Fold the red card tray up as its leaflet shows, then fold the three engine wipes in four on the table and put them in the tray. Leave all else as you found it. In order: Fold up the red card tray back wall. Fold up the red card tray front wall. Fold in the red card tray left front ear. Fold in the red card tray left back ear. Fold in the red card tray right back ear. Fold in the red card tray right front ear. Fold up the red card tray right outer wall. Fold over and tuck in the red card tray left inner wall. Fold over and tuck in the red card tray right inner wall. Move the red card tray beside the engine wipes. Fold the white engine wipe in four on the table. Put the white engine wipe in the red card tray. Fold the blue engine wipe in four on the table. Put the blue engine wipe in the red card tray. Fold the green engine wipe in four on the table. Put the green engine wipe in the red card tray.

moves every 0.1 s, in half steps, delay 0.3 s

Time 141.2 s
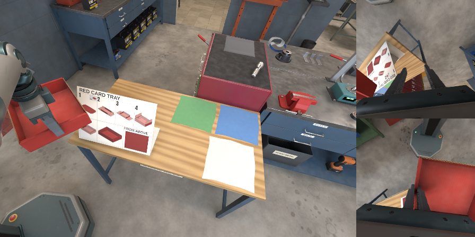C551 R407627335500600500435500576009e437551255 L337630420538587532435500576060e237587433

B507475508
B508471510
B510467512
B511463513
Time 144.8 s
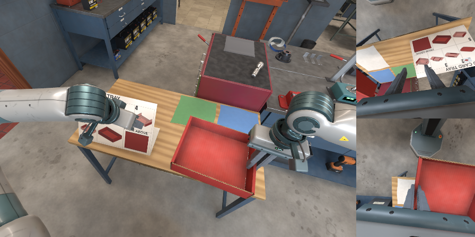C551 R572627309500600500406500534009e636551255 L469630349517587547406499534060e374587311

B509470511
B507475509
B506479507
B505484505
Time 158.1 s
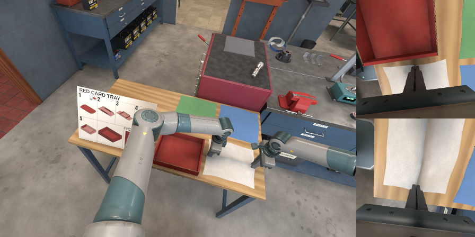C551 R618709346500600501526499597002e657599281 L560709361501600500525500597002e479620340

R521424536507500499500e496464498 L521424536507500499500e523454502
R524426547512500497500 L523426546512500499500
R527432555515500496500 L525432554517500497500
R527442559516500494500 L527442561518500495500
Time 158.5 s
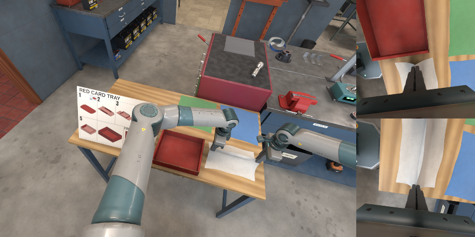C551 R621696350500600502526498597002e658593280 L562696365501600502525498597002e481612341

R527452559516500494500 L528452562518500495500
R525466556516500494500 L525466556515500496500
R520474547515500496500 L520476547515500496500
R513486528 L511486527
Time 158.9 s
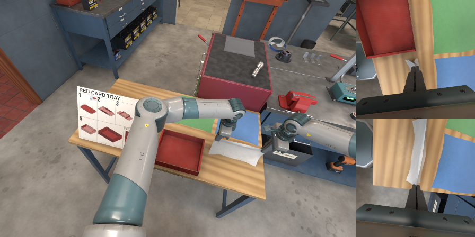C551 R626686359503599511525489596002e657588280 L567686375503599511525489596002e485607341

R505492513 L505492513
R501496503
hold
hold
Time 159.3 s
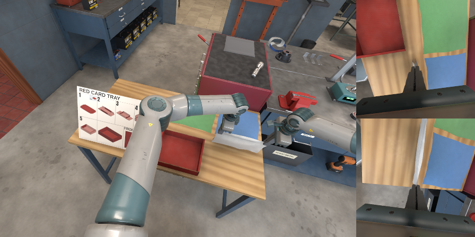C551 R628683366504599517525483595002e657588280 L570683381505598517525483595002e487605341

hold
hold
hold
hold
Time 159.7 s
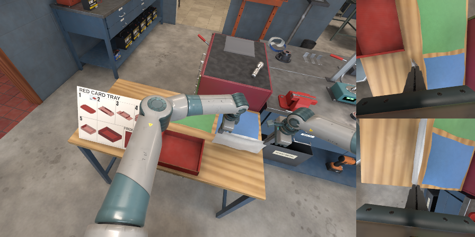C551 R629683366504598517525483595002e657588280 L570683382505598517525482595002e487605341

hold
hold
hold
hold
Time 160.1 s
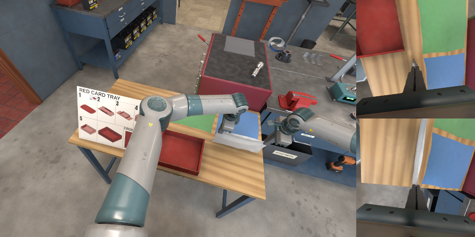C551 R629683366504598517525483595002e657588280 L570683381505598517525482595002e487605341

hold
hold
hold
hold
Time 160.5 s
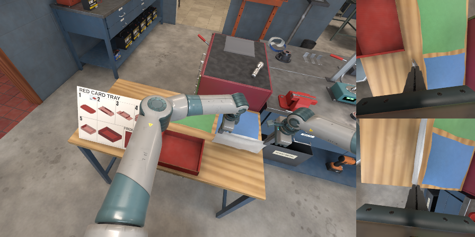C551 R629683366504598517525483595002e657588280 L570683382505598517525482595002e487605341

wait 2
R494514480508500497500 L493514477507500499500
R489528457516500494500 L489528457515500496500e468508503
R483542437523500493500e536494466 L482542439522500495500e459510503
R480546429525500494500e546512460 L481544432528500493500
R479552426529498494500e551538458 L479552428530500492500
R481560427532500493500 L481560427530500492500
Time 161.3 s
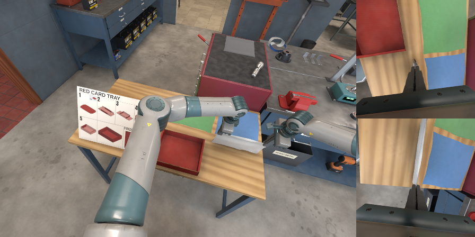C551 R628686362507597522525477594002e661587276 L569686378506597522524477594002e482606341

R480562429533500491500 L481564427530500492500
R480560431533500491500 L480562429533500491500
R480558431535500492500 L480558431533500491500
R480554433535500492500 L481554432533500491500
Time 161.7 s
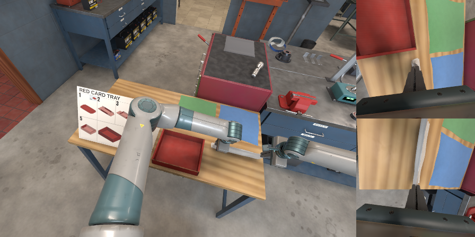C551 R625696350511591539523459588002e669594269 L566696366510591539523459588002e477611341

R481548438534500494500e525614461 L486548436533500491500
R482540445529498494500e521618455 L485542442530500492500
R481528460522498495500e524636436 L488530455523500493500
R491512476e521626428 L490520464515500496500
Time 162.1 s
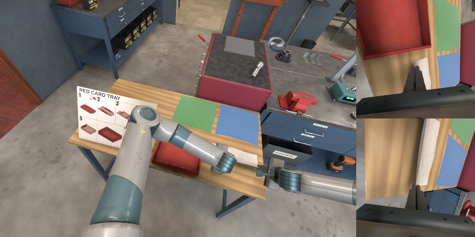C551 R622706338515581556521442579002e674610263 L563706354515581556520442579002e478622340

R501504489e513590444 L493514472512500499500
L494510480507500499500
R500498500503500499500 L495506487505500498500
hold
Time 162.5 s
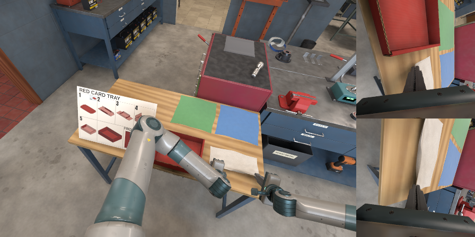C551 R619711332517574565519433572002e678630252 L561711346518573566518431570002e480630338

hold
hold
hold
R499494502499502502512 L501494503500500500512
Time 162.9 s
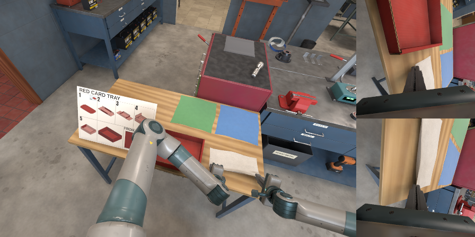C551 R620711332517573566518432571002e678632251 L561713345518570569517429568002e481632338

R499492506497502501522 L501490507500500500522
R501490512496502500500 L501490507
R501490507495500502500 L497496501497500501503
R496486489490500502500 L495492487495500502500
R491484467488498503504 L490486469491500500500
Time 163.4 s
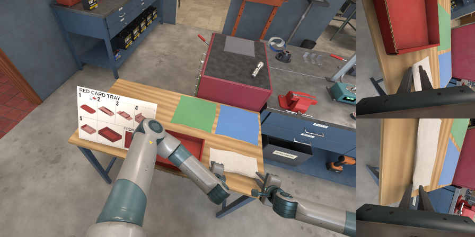C551 R620711332517574565519433572024e678631252 L561711346518570569517428568023e481631338

R484474450480494500500 L488472450483494499500e496482505
R481466447475488497500 L487462448478490496500
R484470464 L492468461482490496500
R491484481487494499500 L494482480488494497503
